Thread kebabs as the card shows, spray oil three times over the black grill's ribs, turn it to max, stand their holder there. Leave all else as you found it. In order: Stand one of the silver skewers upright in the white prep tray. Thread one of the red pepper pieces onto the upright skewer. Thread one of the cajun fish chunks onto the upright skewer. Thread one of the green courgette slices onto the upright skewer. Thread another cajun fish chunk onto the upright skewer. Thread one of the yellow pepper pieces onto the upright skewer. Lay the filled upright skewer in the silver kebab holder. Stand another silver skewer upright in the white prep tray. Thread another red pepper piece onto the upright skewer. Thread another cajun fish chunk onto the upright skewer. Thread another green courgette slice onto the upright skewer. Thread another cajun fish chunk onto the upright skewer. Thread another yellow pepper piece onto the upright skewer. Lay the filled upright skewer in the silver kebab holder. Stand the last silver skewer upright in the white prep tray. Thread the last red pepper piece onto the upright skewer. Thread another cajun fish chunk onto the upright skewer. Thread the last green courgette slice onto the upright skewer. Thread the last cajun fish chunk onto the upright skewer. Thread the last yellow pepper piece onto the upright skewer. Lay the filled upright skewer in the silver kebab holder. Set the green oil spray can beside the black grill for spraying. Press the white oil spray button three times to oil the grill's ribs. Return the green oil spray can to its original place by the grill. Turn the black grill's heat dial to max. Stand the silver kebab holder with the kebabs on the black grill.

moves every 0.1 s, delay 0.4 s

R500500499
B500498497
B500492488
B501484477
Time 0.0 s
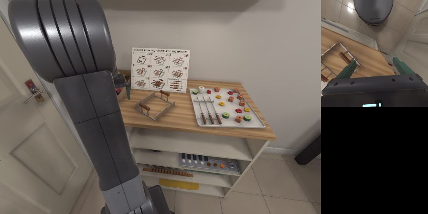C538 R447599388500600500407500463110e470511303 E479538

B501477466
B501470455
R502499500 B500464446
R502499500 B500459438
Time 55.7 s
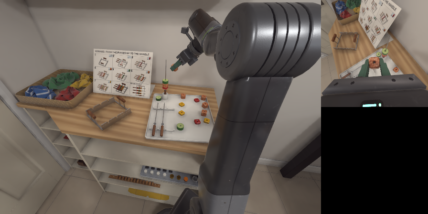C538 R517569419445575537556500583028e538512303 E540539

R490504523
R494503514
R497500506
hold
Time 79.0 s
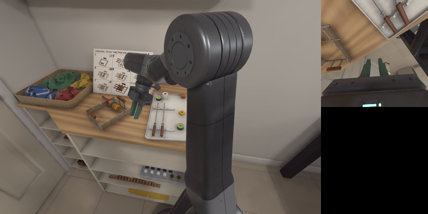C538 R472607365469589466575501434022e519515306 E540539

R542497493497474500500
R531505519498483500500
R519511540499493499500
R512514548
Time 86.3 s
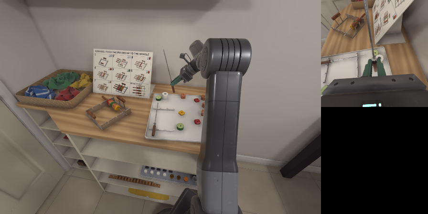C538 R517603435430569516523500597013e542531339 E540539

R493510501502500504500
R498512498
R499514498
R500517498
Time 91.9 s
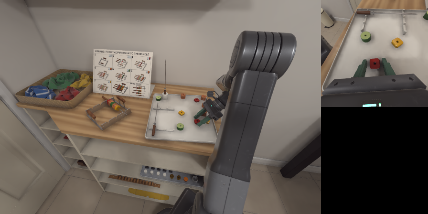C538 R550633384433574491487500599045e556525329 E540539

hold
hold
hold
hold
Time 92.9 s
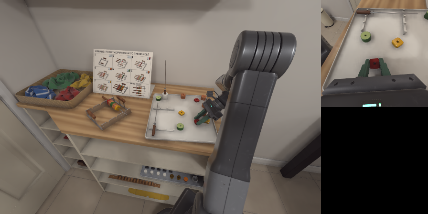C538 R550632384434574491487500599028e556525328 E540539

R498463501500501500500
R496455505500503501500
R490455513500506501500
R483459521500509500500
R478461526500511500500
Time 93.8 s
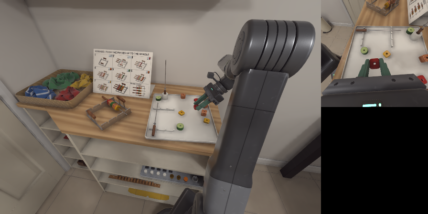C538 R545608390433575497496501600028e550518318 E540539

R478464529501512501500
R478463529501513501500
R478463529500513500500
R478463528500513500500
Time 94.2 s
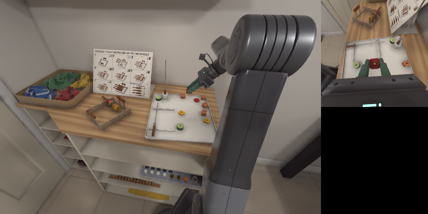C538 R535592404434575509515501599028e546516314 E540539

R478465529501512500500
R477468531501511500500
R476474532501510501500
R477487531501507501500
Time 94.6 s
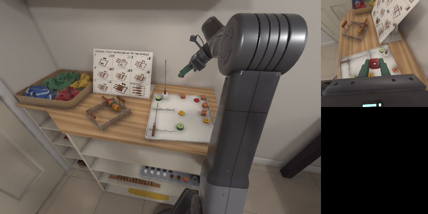C538 R525576417437575522533500594028e542516314 E540539

R479500527
R484505520
R490503512
R495500505
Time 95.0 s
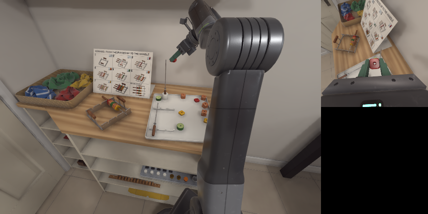C538 R515562431442575532549500587028e537518319 E540539

hold
hold
hold
R500501498
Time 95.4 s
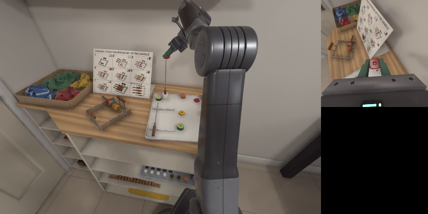C538 R508563441442574534551500586028e534523327 E540539

R499503499
R499505499
R500508499
R501513498
R501519498
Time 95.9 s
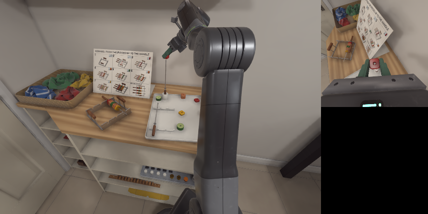C538 R507564442442574534551500586028e534523328 E540539

R500527498
R500536499
R500542499
R501545498
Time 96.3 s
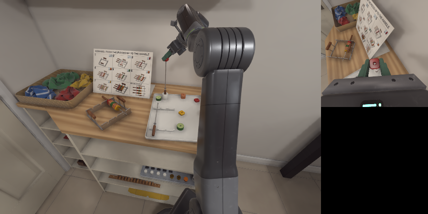C538 R507568442442574534551500586028e534523328 E540539

R500545498
R500545499
R500541499
R501534498
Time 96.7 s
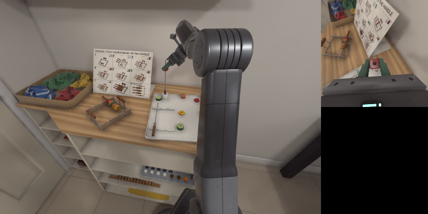C538 R507584442442574534551500586028e534524329 E540539

R501524498
R500515498500500500516
R500507498
R500502498
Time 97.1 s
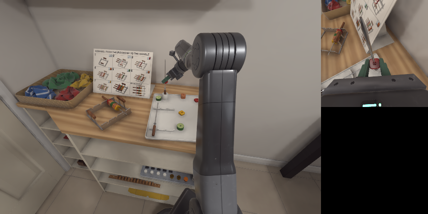C538 R507604442442574534551500586028e534527334 E540539

hold
hold
hold
hold
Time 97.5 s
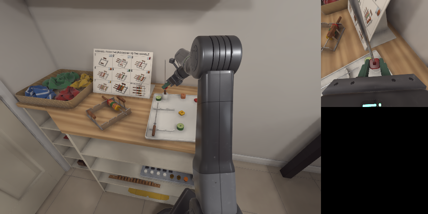C538 R507612442442574534551500586028e534529336 E540539

hold
hold
hold
hold
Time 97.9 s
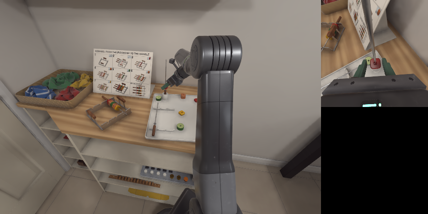C538 R507612442442574534551500586044e534529336 E540539

hold
R508497494
R519495488
R530495480500499500500
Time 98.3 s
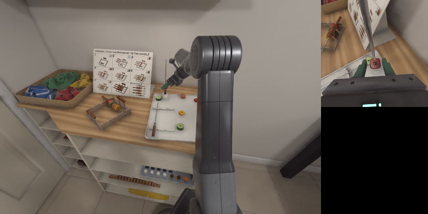C538 R507612442442574534551500586044e534529336 E540539

R537498474500498500500
R540502470500497500500
R542505469500495500500
R542507468500495500500
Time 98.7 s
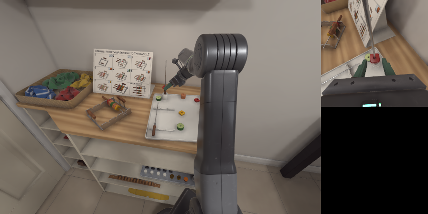C538 R513611438442574534551500586044e536527334 E540539

R541507468500495499500
R541507468500495499500
R541508469500495500500
R541507469499495500500
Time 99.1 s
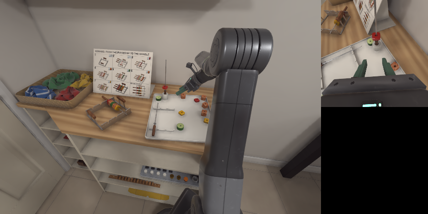C538 R531613426440574531546500589044e543524328 E540539

R539506470499495500500
R533506474500496500500
R526505479500496499500
R518503485
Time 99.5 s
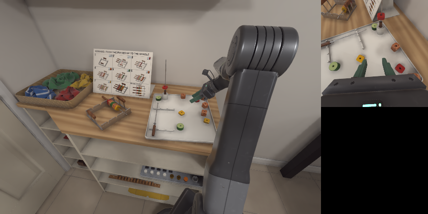C538 R549616412438574527539500592044e551522324 E540539

R511502490
R505501495500499500500
hold
R500499499
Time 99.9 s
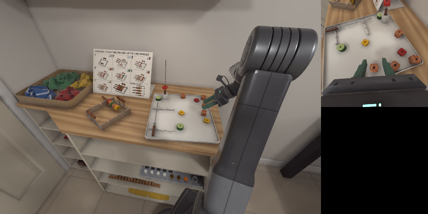C538 R562619402437574523533500594044e558522322 E540539

R500499499
hold
hold
hold
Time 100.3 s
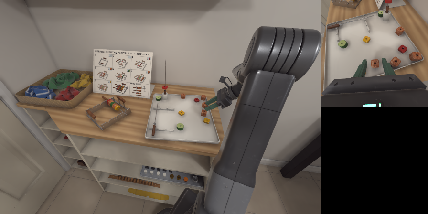C538 R564619400437574522532500595044e560522322 E540539

R497507500500501500500
R494515501
R494520500
R497521500
R499516499500501500500
R499511499
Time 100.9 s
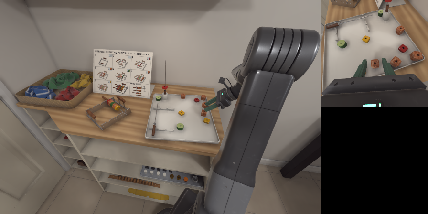C538 R564622401437574523533500594044e560523323 E540539

R499505498500500500500
R500501499
hold
R500499499500500500477
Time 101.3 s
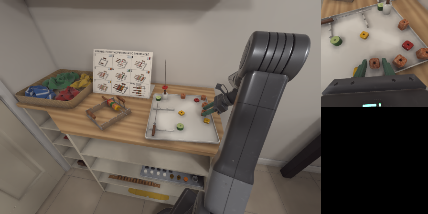C538 R563630401437574523534500594044e561525327 E540539

hold
hold
hold
hold
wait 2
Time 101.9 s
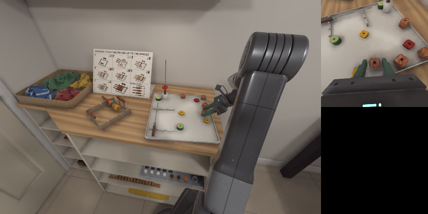C538 R562631401437574523534500594044e561526327 E540539

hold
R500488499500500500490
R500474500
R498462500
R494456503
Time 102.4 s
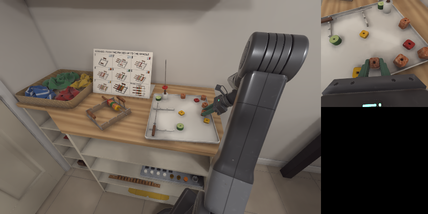C538 R562631401437574523534500594028e561526327 E540539

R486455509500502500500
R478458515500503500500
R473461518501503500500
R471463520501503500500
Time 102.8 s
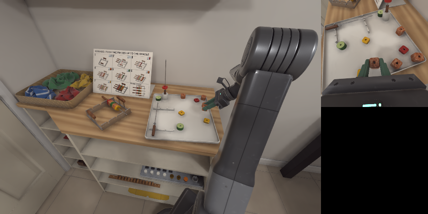C538 R562618401437574523534500594029e559522323 E540539

R471463520500504501500
R471463520500504501500
R471463520501504500500
R471464520501504500500
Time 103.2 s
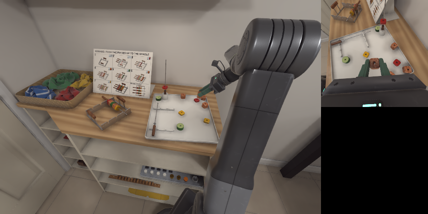C538 R552600409438575525538500593028e552518317 E540539

R471464521501503501500
R471464521500503501500
R471463520500504500500
R471464519501504500500
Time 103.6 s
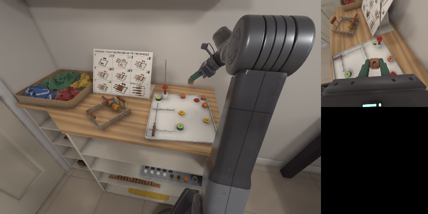C538 R539584418440575529543500590028e546517315 E540539

R469467521501503500500
R468474523500503501500
R468488522
R471500519
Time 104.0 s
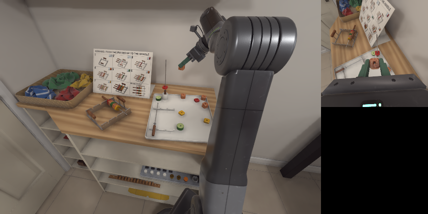C538 R526568428442575532548500588028e542517317 E540539

R479504514501500500500
R487503509
R494500503
hold
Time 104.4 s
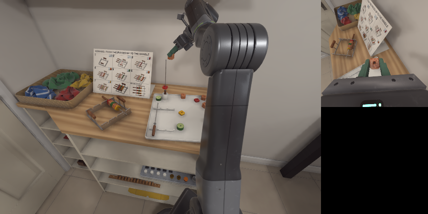C538 R512560438442575533551501586028e537521324 E540539

hold
hold
R500499499
R500500499
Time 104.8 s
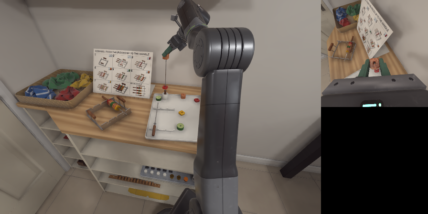C538 R507562442442574534551500586028e534523328 E540539

R500503499
R500505498
R500506498
R500510498
R500518499
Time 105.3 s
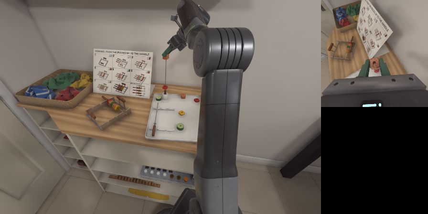C538 R507562442442574534551500586028e534523328 E540539

R500528499
R500539498
R501547498
R501551499
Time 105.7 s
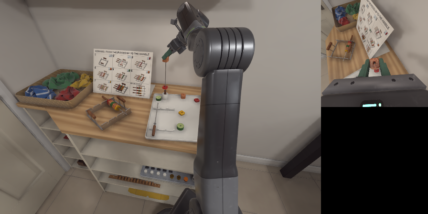C538 R507567442442574534551500586028e534523328 E540539

R500550499
R500546498
R501537498
R500526498
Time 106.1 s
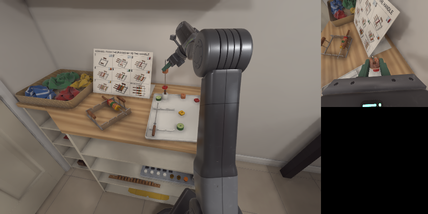C538 R507585442442574534551500586028e534524329 E540539

R500514498500500500516
R500504498
hold
hold
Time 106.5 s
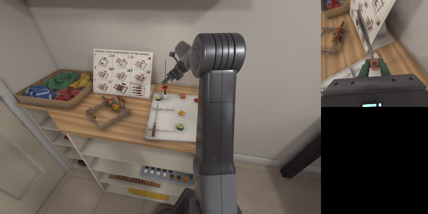C538 R507605442442574534551500586028e534527334 E540539

R500498499
hold
hold
R509497493500500500509
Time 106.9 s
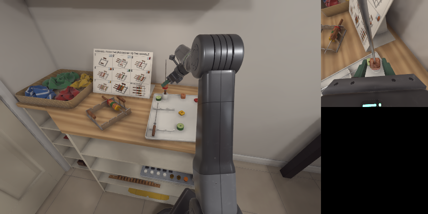C538 R507607442442574534551500586044e534528335 E540539

R518496486
R524497474501499500500
R524501462500497500500
R518506453500495500500
